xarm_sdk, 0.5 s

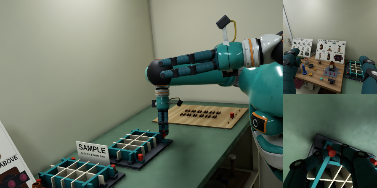R 330 -439 864, 14 20 -97, 36 90 24, 5, tips 0 -11 144, 12 12 146, -12 10 146. L 512 169 1260, 86 -50 -7, -51 -86 -8, 126, tips 0 75 145, 12 -74 147, -12 -74 147. Base. Camera 789 851 1394, -27 -93 -25, -94 31 -11
right.set_servo_cartesian([329.8, -439.4, 864.1, 166.0, 3.0, 157.4])
right.set_gripper_position(34)
right.move_thumb(0.0, -11.2, 144.0)
right.move_index(11.5, 11.9, 145.9)
right.move_middle(-11.5, 10.0, 145.5)
left.set_servo_cartesian([511.9, 169.5, 1259.8, -129.4, -83.9, -81.1])
left.set_gripper_position(850)
left.move_thumb(0.0, 75.1, 145.4)
left.move_index(11.5, -74.1, 146.5)
left.move_middle(-11.5, -74.1, 146.5)
base.move(0.0, 0.0, 0.0)

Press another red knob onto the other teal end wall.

right.set_servo_cartesian([330.0, -439.0, 852.0, 164.0, 2.5, 158.1])
right.set_gripper_position(0)
right.move_thumb(0.0, 10.4, 132.2)
right.move_index(11.5, -8.1, 135.9)
right.move_middle(-11.5, -7.0, 137.4)
left.set_servo_cartesian([511.9, 169.4, 1260.3, -129.3, -83.8, -81.1])
